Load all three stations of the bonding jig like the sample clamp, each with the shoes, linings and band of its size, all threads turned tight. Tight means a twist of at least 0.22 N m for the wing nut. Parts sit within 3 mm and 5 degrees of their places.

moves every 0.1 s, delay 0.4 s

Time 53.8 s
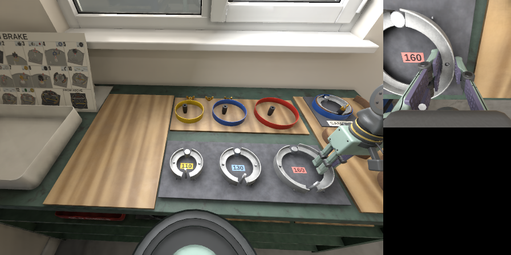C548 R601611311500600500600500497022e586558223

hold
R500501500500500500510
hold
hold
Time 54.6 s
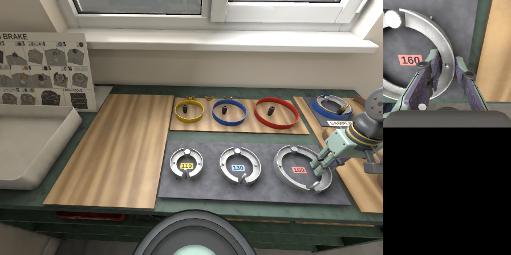C548 R601613311500600500600500496032e586560223

R500490500
R500479500
R500469500e497483503
R500464500e496480504
R500466500e496482504
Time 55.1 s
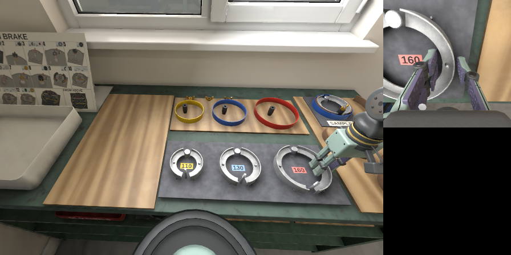C548 R601613311500600500600500496032e586560223

R500472500e497487504
R500486500e499493503
hold
hold
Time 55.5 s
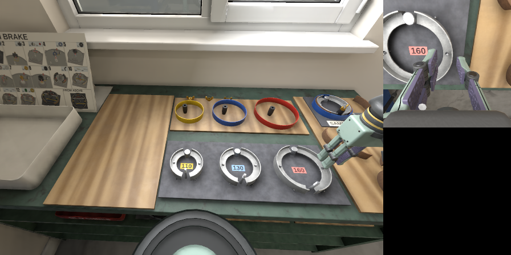C548 R601597312500600500600500497032e585552224

hold
R500500500
B500498500
B500494500
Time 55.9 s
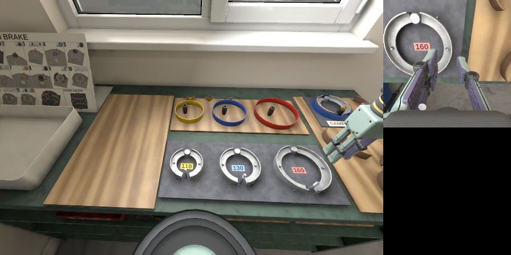C548 R601594312500600500600500496033e584550224

B500489500
B500484500
B500480500
B500476500
B501471500
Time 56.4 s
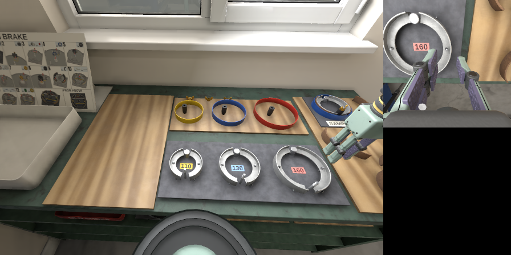C548 R601594312500600500600500497032e585550224

B501468501
B501465501
B500463500
B500461500
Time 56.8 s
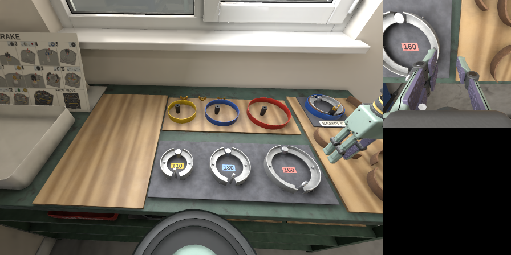C548 R601594312500600500600500497032e586550224

B500459500
B501457501
B501456500
B501455500
